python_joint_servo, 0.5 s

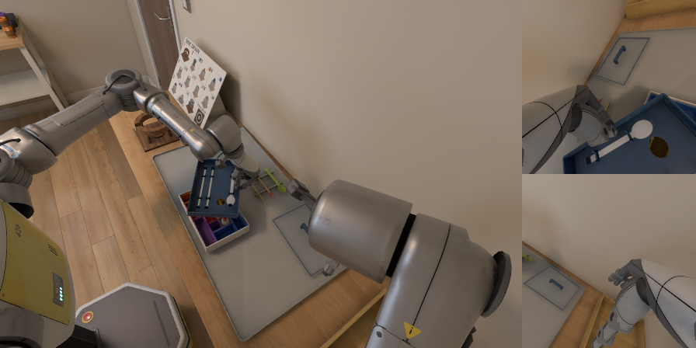R joints 78 71 -29 84 -106 99 -155, 644 -341 389, 0 0 -100, 100 0 0, 104, tips 9 -10 133, 25 112 135, 7 113 135, -11 113 131. L joints 86 48 -79 106 79 -69 47, 647 67 106, -26 15 -96, -82 50 30, 0, tips 18 -44 134, 18 -58 135, 7 -49 68, -11 -46 60. Torso joints 618. Base. Camera 386 -401 802, 39 52 -76, 84 -54 6
right.servo_j([1.368, 1.236, -0.508, 1.467, -1.846, 1.730, -2.704])
right.gripper.move(0.104)
right.move_thumb(0.009, -0.010, 0.133)
right.move_index(0.025, 0.112, 0.135)
right.move_middle(0.007, 0.113, 0.135)
right.move_ring(-0.011, 0.113, 0.131)
left.servo_j([1.497, 0.831, -1.371, 1.845, 1.376, -1.207, 0.825])
left.gripper.move(0.000)
left.move_thumb(0.018, -0.044, 0.134)
left.move_index(0.018, -0.058, 0.135)
left.move_middle(0.007, -0.049, 0.068)
left.move_ring(-0.011, -0.046, 0.060)
torso.move(0.618)
base.move(0.000, 0.000, 0.000)

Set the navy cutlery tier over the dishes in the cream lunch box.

right.servo_j([1.366, 1.237, -0.508, 1.469, -1.847, 1.728, -2.703])
left.servo_j([1.518, 0.829, -1.409, 1.981, 1.264, -1.386, 1.512])
left.move_thumb(0.022, -0.085, 0.110)
left.move_index(0.027, -0.019, 0.111)
torso.move(0.619)
